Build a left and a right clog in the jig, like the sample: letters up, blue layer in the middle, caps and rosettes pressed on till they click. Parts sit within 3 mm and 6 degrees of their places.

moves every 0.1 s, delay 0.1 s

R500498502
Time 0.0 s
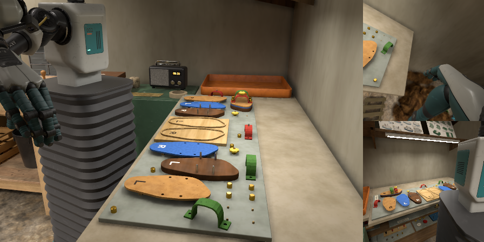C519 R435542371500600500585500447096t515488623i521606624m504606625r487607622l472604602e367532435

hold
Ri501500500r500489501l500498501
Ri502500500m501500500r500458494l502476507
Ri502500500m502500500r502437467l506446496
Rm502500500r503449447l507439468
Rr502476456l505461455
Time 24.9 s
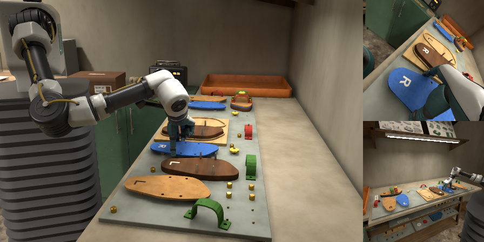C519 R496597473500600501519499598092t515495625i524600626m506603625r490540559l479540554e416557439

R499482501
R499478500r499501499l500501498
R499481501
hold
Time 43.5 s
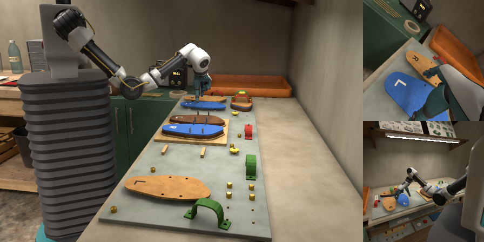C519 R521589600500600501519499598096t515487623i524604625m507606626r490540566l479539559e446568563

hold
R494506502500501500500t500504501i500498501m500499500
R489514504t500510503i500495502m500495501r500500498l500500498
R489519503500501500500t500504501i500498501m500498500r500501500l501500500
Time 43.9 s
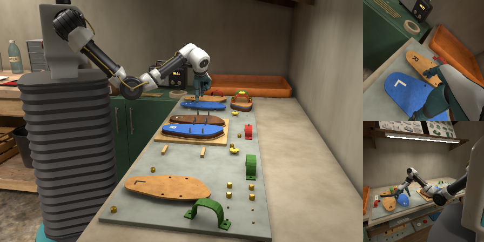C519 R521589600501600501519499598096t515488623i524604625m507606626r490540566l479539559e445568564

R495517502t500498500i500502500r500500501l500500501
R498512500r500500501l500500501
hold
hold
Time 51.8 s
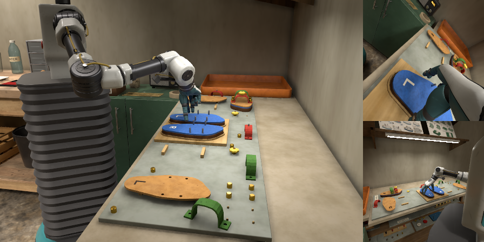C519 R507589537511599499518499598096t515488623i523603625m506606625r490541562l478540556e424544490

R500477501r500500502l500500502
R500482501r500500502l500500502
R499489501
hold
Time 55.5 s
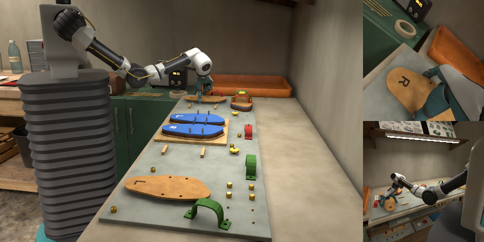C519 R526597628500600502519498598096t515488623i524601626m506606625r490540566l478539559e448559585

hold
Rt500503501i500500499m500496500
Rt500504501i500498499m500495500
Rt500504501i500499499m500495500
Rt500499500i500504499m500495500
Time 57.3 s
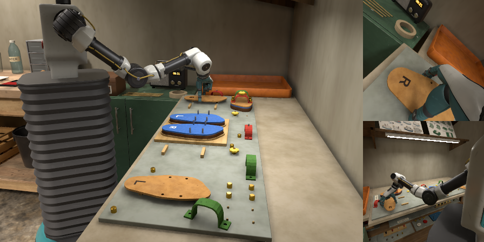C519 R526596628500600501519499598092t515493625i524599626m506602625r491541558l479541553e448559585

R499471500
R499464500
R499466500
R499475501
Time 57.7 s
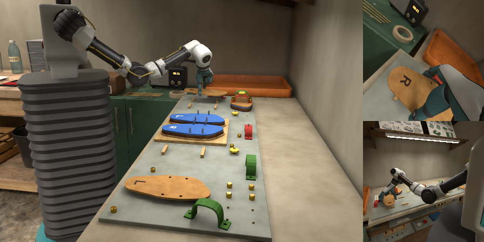C519 R526586628500600502519498598092t515494625i524599626m507602625r490542556l478542551e449558586

R499487501
hold
hold
hold
Rt499517503r500501500 B499498499
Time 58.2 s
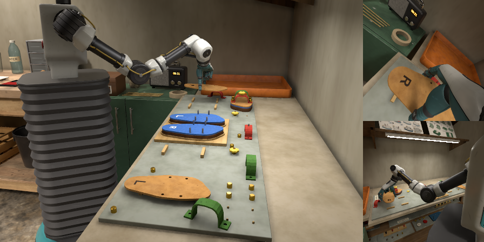C519 R526582628500600502519498598092t515494625i524599626m507602625r490542556l478542551e451556587

B496492497
B493485495
B490479493
B488473491
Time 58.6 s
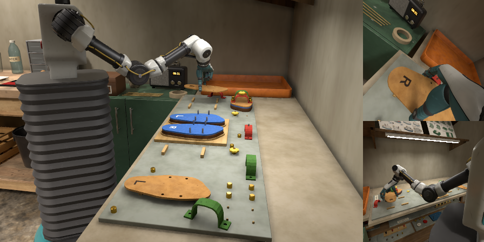C519 R526582623500600501520499598092t514493625i524599626m507602625r490542556l478542551e450556583

B485468489
B482463488
B480459486
B479456485
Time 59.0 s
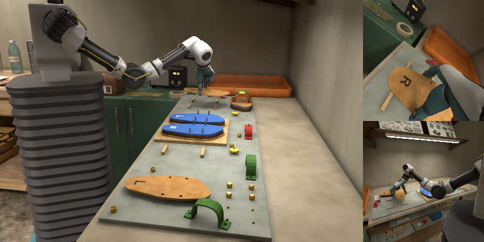C519 R525582602500600501523499597092t514493625i524599626m507602625r490543556l478542551e448556566

Rt501517503 B478455484
B478454484
B478453484
B478453485
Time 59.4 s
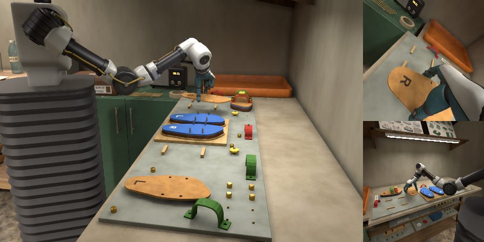C519 R522582574500600502528498596092t515493625i524599626m507602625r490543556l478542551e444556542

B478454485
B480458486
B481461486
B484466488
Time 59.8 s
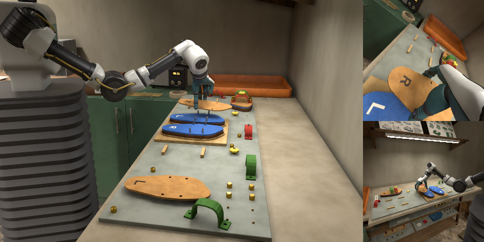C519 R518582546500600502532498595092t515493625i524599626m507602625r490543556l478542551e438556518

B486470490
B489476492
B491482494
B495489496
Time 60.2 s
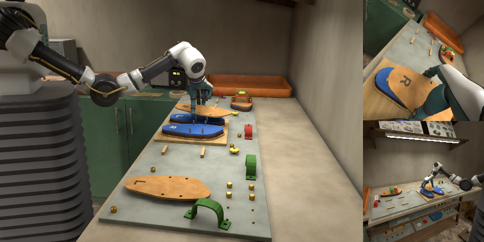C519 R515582530500600502535498594092t515493625i524599626m507602625r490543556l478542551e434556502

hold
hold
hold
hold
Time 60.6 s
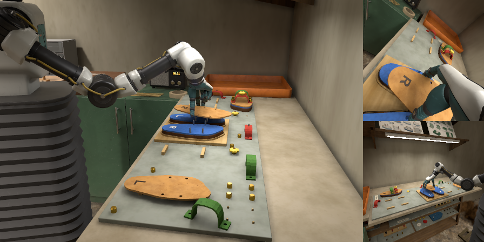C519 R515582528500600501535499594092t515493625i524599626m507602625r490543556l478542551e433556499

hold
hold
hold
Rt500516502m500488501
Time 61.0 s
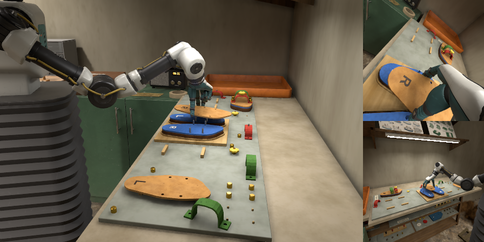C519 R515582527500600502535498594092t515493625i524599626m507602625r490543556l478542551e433556498

hold
hold
hold
R494498492499498499500
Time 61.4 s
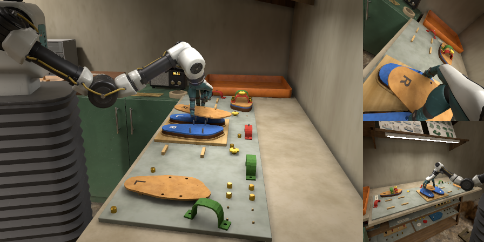C519 R515582527500600501535498594092t515493624i524599626m507602625r490543556l478542551e433556498

R488499482498495498500
R482500471497492496500
R479500465497490495500
R481503469498491496500
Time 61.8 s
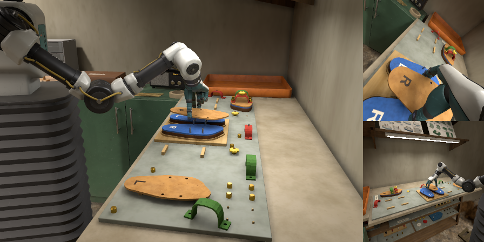C519 R509582518505600498526500597092t515493624i524599626m507602625r490543556l478542551e430562493

R486505479498494497500
R493504491499497499500
hold
R499498501
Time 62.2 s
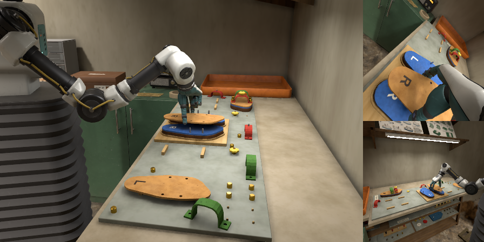C519 R506584512508600497521501598092t515493624i524599626m507602625r490543556l478542551e427565489

hold
hold
R497499494
R496500489500499499500
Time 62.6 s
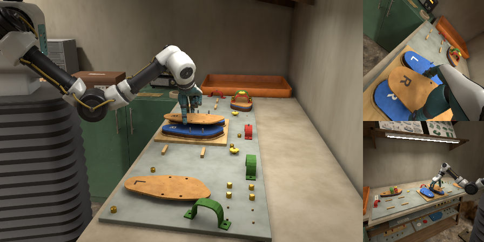C519 R506584512508600497521501598092t515493624i524599626m507602625r490543556l478542551e427565489

R496502486
R496502488501499499500
R497502492
R498502496
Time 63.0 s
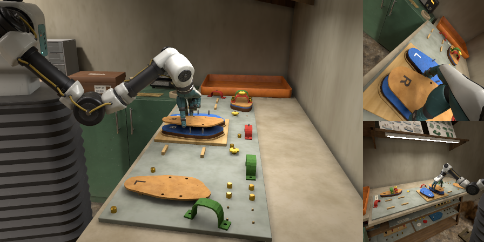C519 R504585506509600498519500598092t515493624i524599626m507602625r490543556l478542551e426567483

R498504499
R499505500
R499505501
R499504501
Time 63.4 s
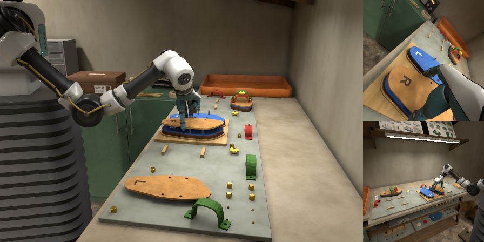C519 R504587506509600498519500598092t515493624i524599626m507602625r490543556l478542551e425568483

R499502501
R499500501
hold
hold
R498503501
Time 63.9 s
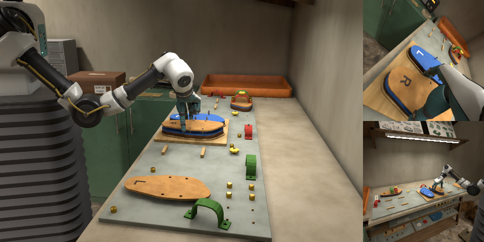C519 R504589506509600498519500598092t515493624i524599626m507602625r490543556l478542551e425568483

R498507500
R499507500
hold
R499499501
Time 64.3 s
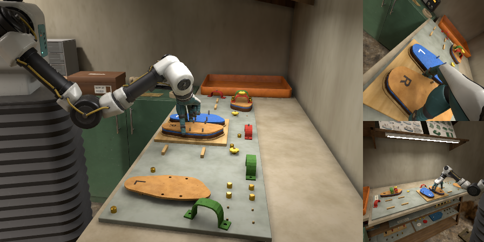C519 R504591506509600498519500598092t515493624i524599626m507602625r490543556l478542551e424569482

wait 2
R499499501t500508502i500497501m499494501
Rt501500500i500501500m500500501
Rt500498500i500502500m500502500
R499498501t500497499i500504499m500504500
Rt500497499
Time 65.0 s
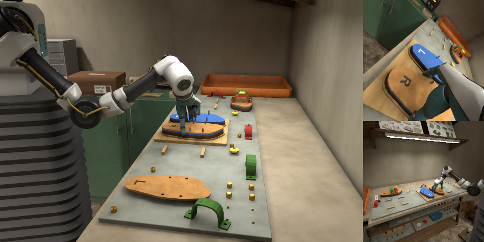C519 R504591506509600498519500598096t515491624i524601626m507603626r490543556l478542551e424569483

R499495501
R499487501i500502500r500498503l500499501
R499477501t500499500i500503499r500498506l501498505
R499472500r500498506l500498504
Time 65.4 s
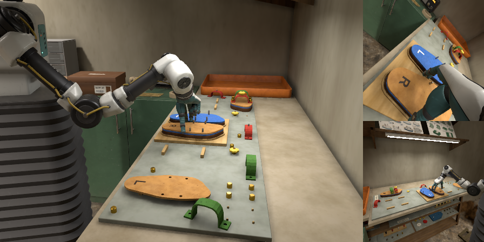C519 R504589506509600498519500598096t515488623i524603625m507606626r490541558l478541552e425568483

R499474500r500500503l501498504
R499483500r500500502l501498503
Rr500500502l501499503
Rr500500502
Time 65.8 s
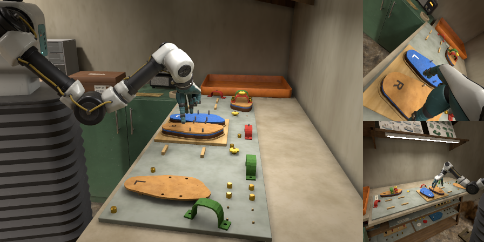C519 R504581506509600498519500598096t515488623i524606624m507606626r490540563l479538557e427566483

R498499501r500500502
Rr500500502l500501501
R497499496
R496500486l500501501
R494501471l500500501
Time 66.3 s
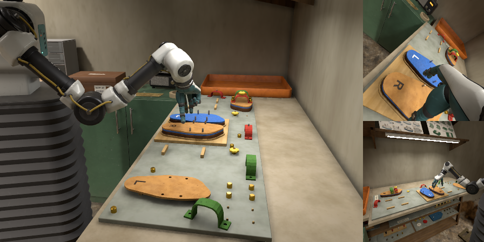C519 R504581506509600498519500598096t515488623i524606624m507606626r490540566l479539559e427566482

R491502457500500501500
R489503447
R488504443501500502500
R488504442501500502500
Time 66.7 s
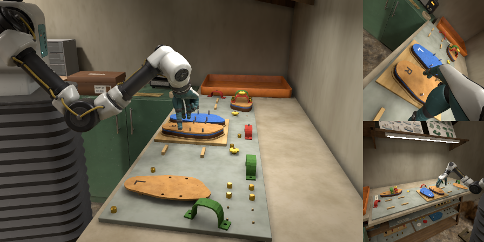C519 R500582488508600498520500598096t515488623i524606624m507606626r490540566l479539560e423568461

R488504441
R488504441500500502500
R488504442
R488503442501500502500
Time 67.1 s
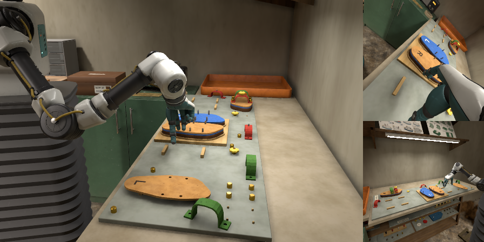C519 R496584467506600499519500598096t515488623i524606624m507606626r490540566l479539560e418564443

R488503442501500502500
R488504441
R488504442500500502500
R488504442
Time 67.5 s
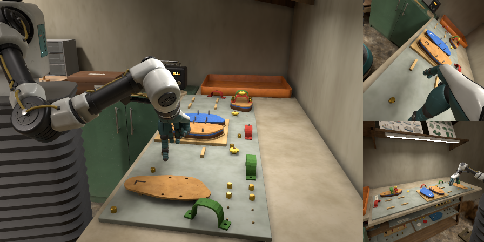C519 R491586445503600500520499598096t515488623i524606624m507606626r490540566l479539560e411555425

R488503445500500502500
R489503452
R492501464500500501500
R494500478
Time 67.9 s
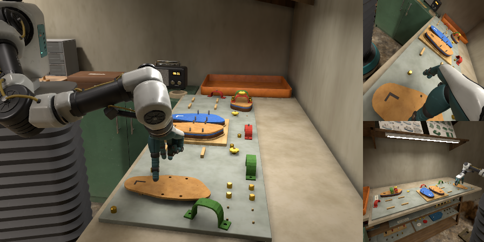C519 R486589423501600501520499598096t515488623i524606624m507606626r490540566l479539560e408547416

R497499491
hold
hold
R499498501
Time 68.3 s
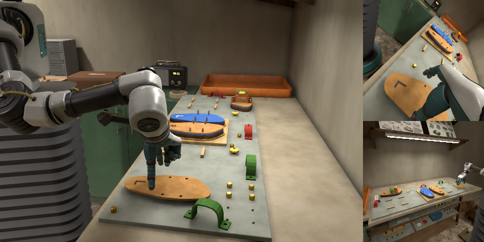C519 R485589417501600501519499598096t515488623i524606624m507606626r490540566l479539560e408545415

R499499501
R499506501500499500500
R500514501
R500518501
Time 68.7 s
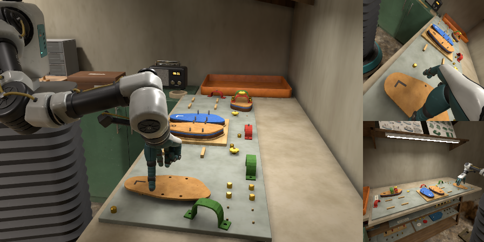C519 R485592417500600501519499598096t515488623i524606624m507606626r490540566l479539560e409546417

R499517501
R499510501
R498504501
hold
